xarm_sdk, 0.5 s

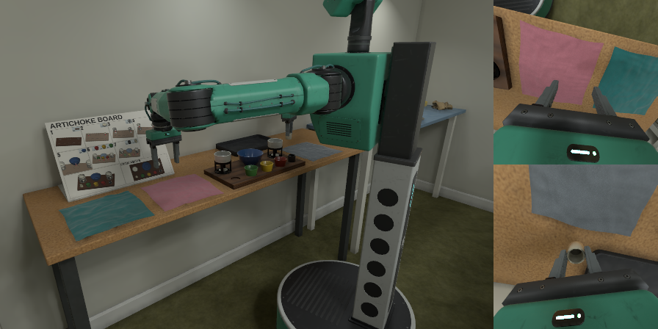R 506 -421 66, -1 0 -100, -12 99 0, 35. L 561 427 140, 0 0 -100, 27 96 0, 68. Base. Camera -270 1142 523, 53 -77 -35, -83 -56 -1
right.set_servo_cartesian([506.2, -420.7, 66.2, -180.0, -0.3, -173.2])
right.set_gripper_position(268)
left.set_servo_cartesian([561.3, 427.4, 139.6, -180.0, 0.0, 164.6])
left.set_gripper_position(528)
base.move(0.0, 0.0, 0.0)

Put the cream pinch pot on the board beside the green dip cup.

right.set_servo_cartesian([500.7, -372.4, 150.9, -180.0, -0.4, -173.6])
right.set_gripper_position(230)
left.set_servo_cartesian([561.2, 427.4, 139.7, -179.9, 0.1, 164.6])
base.move(-0.1, 0.0, 0.0)
